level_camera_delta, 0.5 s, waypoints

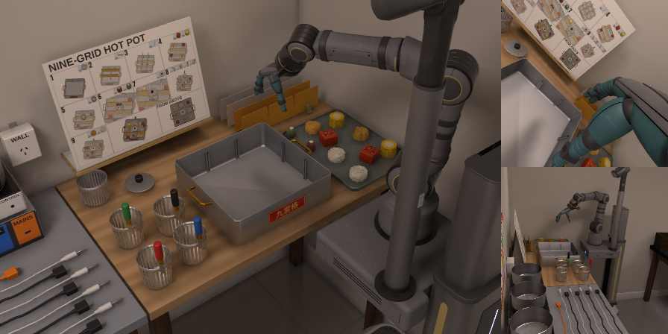R 22 804 1271, 0 100 0, -58 0 82, 81, tips 13 -10 103, 20 89 104, 5 90 105. Base. Camera 1109, -2 62 78, 100 3 0

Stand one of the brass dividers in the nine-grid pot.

R508540576502500501474t500517501i500480501m500482500 B500500500
